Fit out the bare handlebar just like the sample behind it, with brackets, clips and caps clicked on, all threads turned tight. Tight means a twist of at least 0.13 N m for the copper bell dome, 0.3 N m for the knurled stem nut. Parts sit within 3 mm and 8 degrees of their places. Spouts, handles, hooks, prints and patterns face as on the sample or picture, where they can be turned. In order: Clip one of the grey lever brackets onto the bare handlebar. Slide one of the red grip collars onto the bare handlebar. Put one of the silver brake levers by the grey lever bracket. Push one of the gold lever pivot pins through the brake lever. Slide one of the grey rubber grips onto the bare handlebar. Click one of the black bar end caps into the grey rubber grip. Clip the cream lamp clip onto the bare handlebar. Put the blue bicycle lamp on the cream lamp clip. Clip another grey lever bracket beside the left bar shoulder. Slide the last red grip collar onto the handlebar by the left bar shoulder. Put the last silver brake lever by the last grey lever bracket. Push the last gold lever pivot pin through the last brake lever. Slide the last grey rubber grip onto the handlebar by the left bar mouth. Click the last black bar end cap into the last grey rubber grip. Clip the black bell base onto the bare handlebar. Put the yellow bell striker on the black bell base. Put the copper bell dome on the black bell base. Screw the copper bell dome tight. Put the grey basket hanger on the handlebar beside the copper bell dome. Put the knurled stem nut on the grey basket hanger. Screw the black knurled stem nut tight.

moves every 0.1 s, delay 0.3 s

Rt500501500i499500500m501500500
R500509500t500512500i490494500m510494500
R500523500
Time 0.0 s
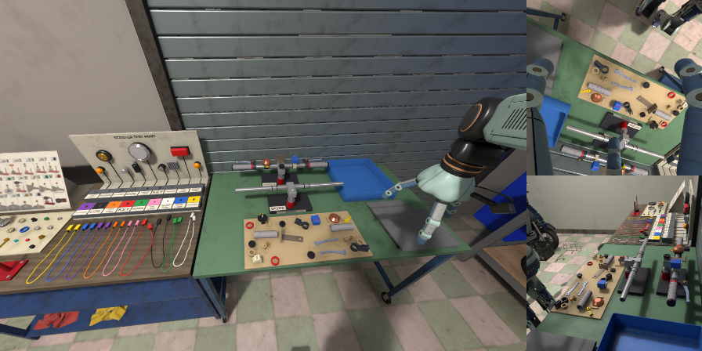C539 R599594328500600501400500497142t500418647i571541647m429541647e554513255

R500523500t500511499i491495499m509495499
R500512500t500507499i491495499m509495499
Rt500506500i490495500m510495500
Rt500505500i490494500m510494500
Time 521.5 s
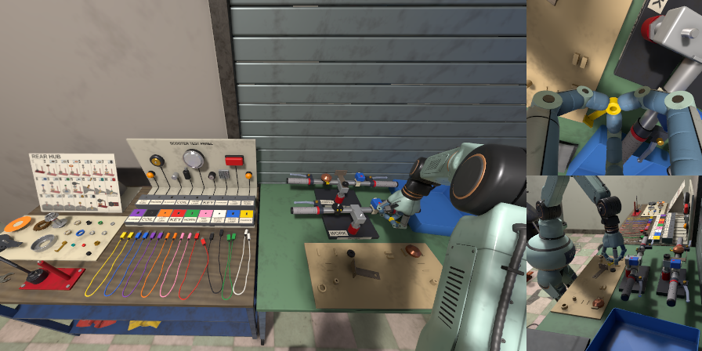C539 R625647361500600502512498599011t500485632i512507632m489507632e581541297

R455494522500533501500
R453495522501531501500
R450495524501530501500
R456499521501524501500
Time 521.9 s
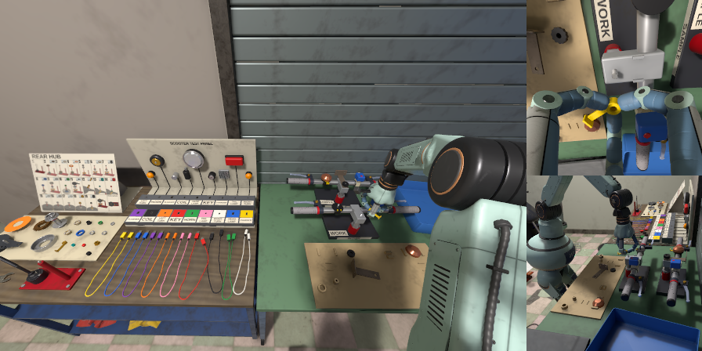C539 R608644370501600503558497581011t500485632i512507632m489506632e573540300

R469509515501515501500
R484511508501507501500
R493506503500503501500
hold
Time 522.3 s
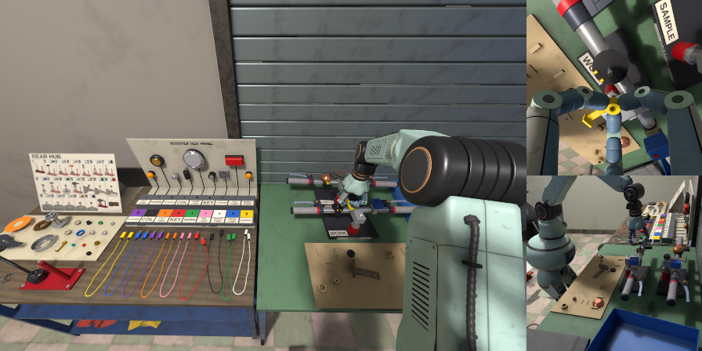C539 R585642381501600503589498545011t500485632i512506632m489506632e565541303

hold
Ri495495496
hold
R501501500501500501500
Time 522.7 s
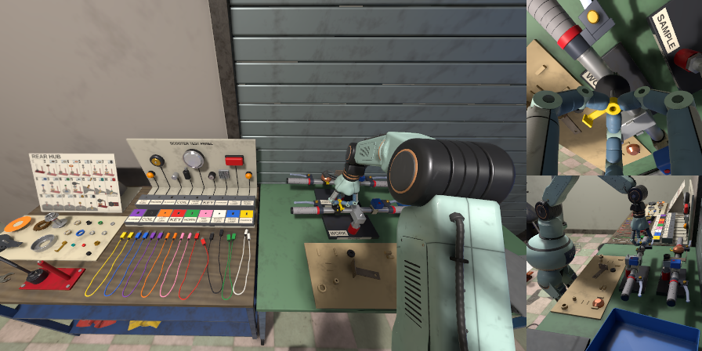C539 R580645383500600503592498539011t500485632i512506632m489506632e563543305

R502504499503498505500
R503506497505497509500
R503506498504498507500
R501504500
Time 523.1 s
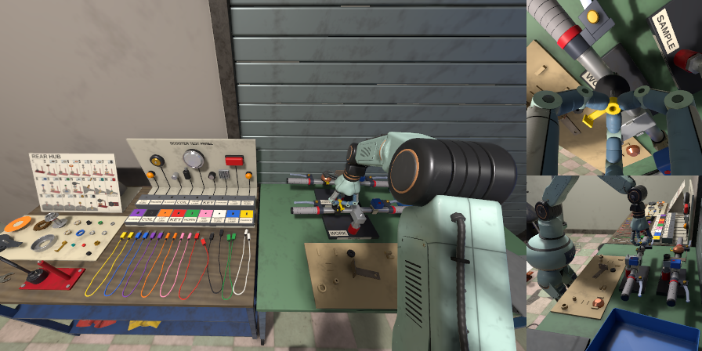C539 R581645383499600504592499539011t500485632i512506632m489506632e563542305

R498503501
R496501502499500499500
R498500502496500495500
R499501501494500492500
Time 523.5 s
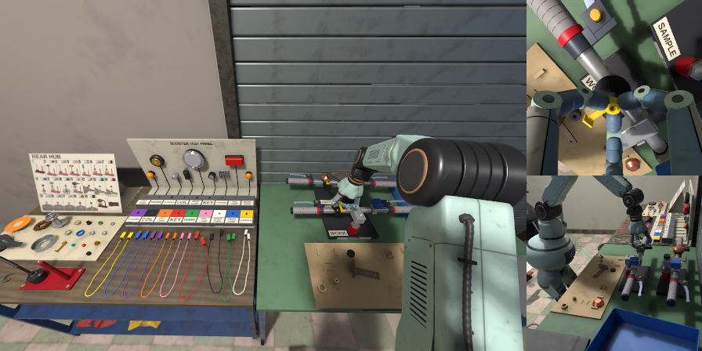C539 R581647382491599509591505542011t500485632i512506632m489506632e566542304

R500503500496500494500
R500505500
hold
hold
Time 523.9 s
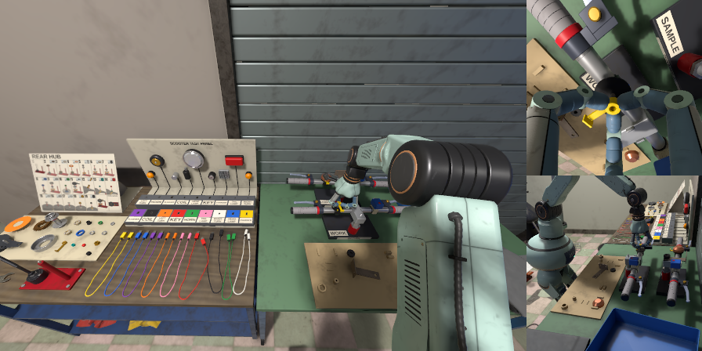C539 R581648382498600503591500541011t500485632i512506632m489506632e564544306

hold
R500505500500502500500
R500509500499503500500
R500509500
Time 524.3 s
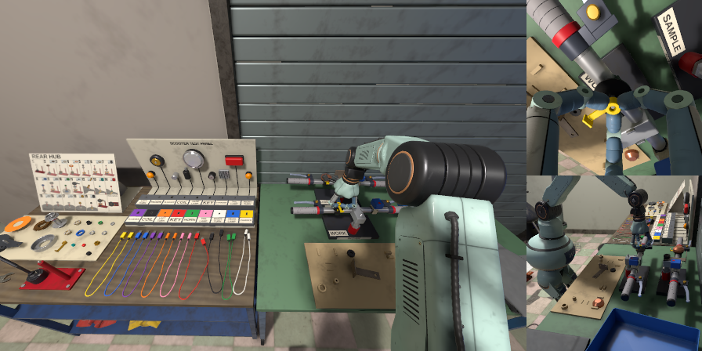C539 R581649382499600502591500541011t500485632i512506632m489506632e564545307

R500506500
R500503500
hold
hold
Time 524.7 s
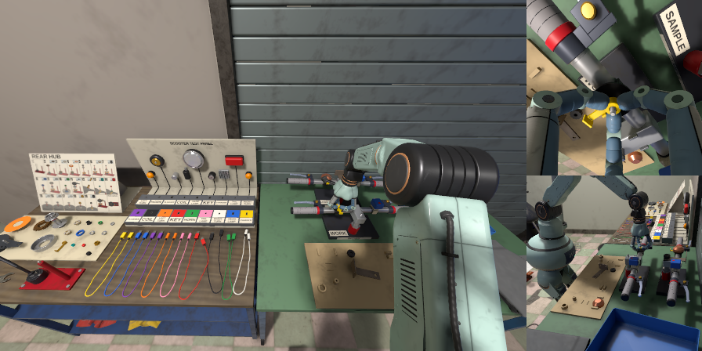C539 R581652382499600501592500539011t500485632i512506632m489506632e564546308

Rt500503498i497498498m503497498
Rt500501500i499500500m501500500
Rt500498500i502501500m498501500
Rt500496500i504502500m496502500
Rt500494500i505503500m494504500
Rt500494500i506504500m493504500
Rt500495501i505504501m493504501
